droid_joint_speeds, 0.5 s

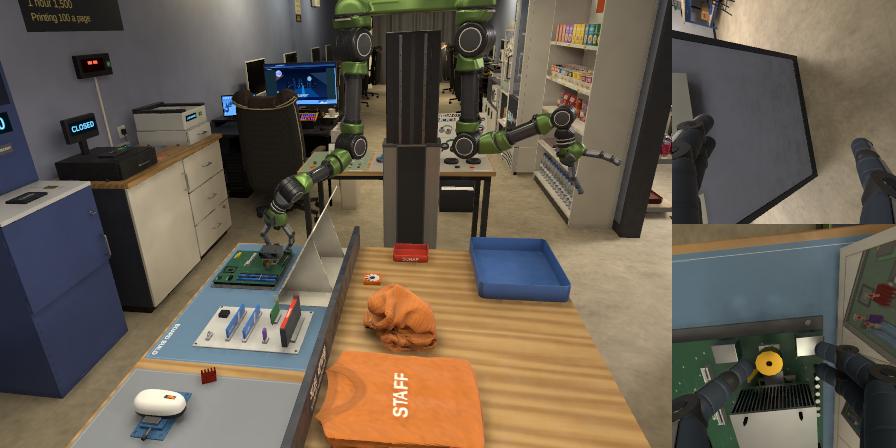R joints 34 -2 82 -37 -62 -111, 378 -487 877, 0 1 -100, 0 100 1, 59, tips 0 -38 145, 12 37 146, -12 38 147. L joints 66 -6 123 0 -106 -1, 265 635 1122, 32 71 -62, -25 -57 -78, 126, tips 0 75 145, 12 -74 147, -12 -74 147. Torso joints 828. Base. Camera 1871 37 1624, -90 -18 -39, -17 98 -5

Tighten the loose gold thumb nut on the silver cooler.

[-0.02, -0.09, 0.10, 0.00, -0.02, 0.01, 0.53, 0.000, 0.000, 0.000, 0.000, 0.000, 0.000, 0.000, 0.000, 0.000, 0.01, 0.00, 0.00, 0.00, 0.00, -0.01, 0.00, 0.000, 0.000, 0.000, 0.000, 0.000, 0.000, 0.000, 0.000, 0.000, 0.000, 0.000, 0.000, 0.000]
